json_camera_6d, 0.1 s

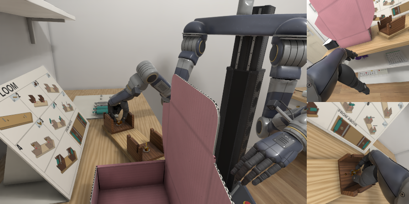R -146 72 770, -5 89 45, -100 -7 4, 7, tips 15 30 125, 15 62 125, 6 43 74, -9 40 66, -21 39 59. L 262 188 510, -37 83 41, 81 8 57, 96, tips 15 12 123, 21 -106 124, 4 -106 125, -13 -107 122, -28 -104 102. Base. Camera 391, 3 -94 -34
{"right": {"position": [-0.146, 0.072, 0.770], "rotation": [-0.066, 0.446, -0.893, -0.997, -0.072, 0.038], "gripper": 0.007, "thumb": [0.015, 0.030, 0.125], "index": [0.015, 0.062, 0.125], "middle": [0.006, 0.043, 0.074], "ring": [-0.009, 0.040, 0.066], "little": [-0.021, 0.039, 0.059]}, "left": {"position": [0.262, 0.188, 0.510], "rotation": [-0.442, -0.548, 0.710, 0.815, 0.085, 0.573], "gripper": 0.096, "thumb": [0.015, 0.012, 0.123], "index": [0.021, -0.106, 0.124], "middle": [0.004, -0.106, 0.125], "ring": [-0.013, -0.107, 0.122], "little": [-0.028, -0.104, 0.102]}, "base": [0.000, 0.000, 0.000]}

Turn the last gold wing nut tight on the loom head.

{"right": {"position": [-0.146, 0.072, 0.770], "rotation": [-0.360, 0.421, -0.833, -0.933, -0.156, 0.324], "gripper": 0.006, "thumb": [0.016, 0.032, 0.124], "index": [0.015, 0.062, 0.125], "middle": [0.006, 0.044, 0.074], "ring": [-0.009, 0.040, 0.066], "little": [-0.021, 0.039, 0.060]}, "left": {"position": [0.262, 0.188, 0.510], "rotation": [-0.442, -0.548, 0.710, 0.815, 0.084, 0.573], "gripper": 0.096, "thumb": [0.015, 0.012, 0.123], "index": [0.021, -0.106, 0.124], "middle": [0.004, -0.106, 0.125], "ring": [-0.013, -0.107, 0.122], "little": [-0.028, -0.104, 0.102]}, "base": [0.000, 0.000, 0.000]}
